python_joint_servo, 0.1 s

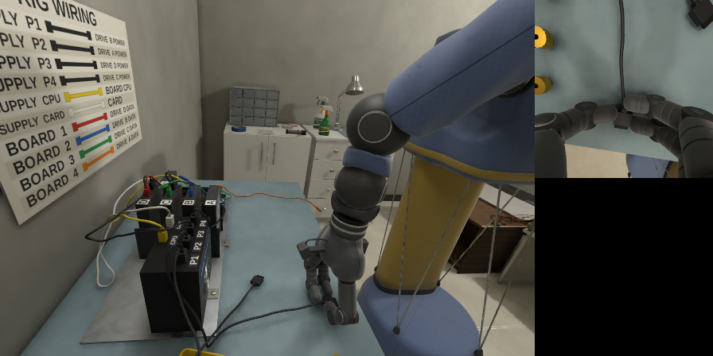R joints 113 17 124 113 43 2 -44, 462 -735 814, 2 -6 -100, -99 -15 -1, 11, tips 0 -20 159, 15 9 159, -15 18 160. Torso joints 684. Base. Camera 787 -901 1231, -91 9 -41, 7 100 7
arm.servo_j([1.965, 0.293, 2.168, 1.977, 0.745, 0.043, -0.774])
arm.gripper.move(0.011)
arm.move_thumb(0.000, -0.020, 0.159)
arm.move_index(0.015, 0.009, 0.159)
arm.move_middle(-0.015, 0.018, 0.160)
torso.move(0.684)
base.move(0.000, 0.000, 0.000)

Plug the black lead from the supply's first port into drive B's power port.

arm.servo_j([1.976, 0.260, 2.188, 2.024, 0.729, 0.032, -0.722])
arm.gripper.move(0.000)
arm.move_thumb(0.000, -0.015, 0.156)
arm.move_index(0.015, 0.006, 0.157)
arm.move_middle(-0.015, 0.014, 0.158)
